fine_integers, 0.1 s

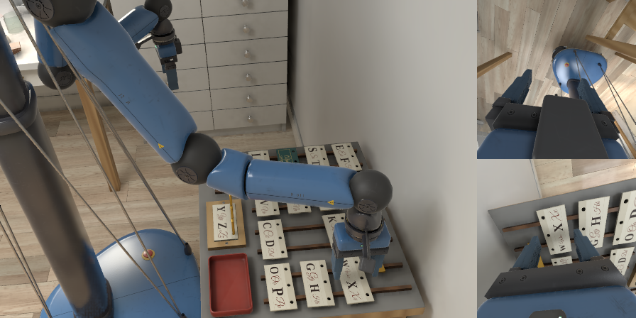R 501 -506 46, -1 0 -100, -97 22 1, 66. L 281 280 90, 0 0 -100, 0 -100 0, 94. Base. Camera 143 -1017 880, 19 73 -66, 95 -29 -5
50109,-50598,4595,19534,-24545,-97,6573,28102,28007,9024,-31415,0,2,9400,0,0,0

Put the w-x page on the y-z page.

50122,-50603,3263,19852,-24287,-99,6573,28109,28004,9023,-31415,-1,2,9400,16,1,1
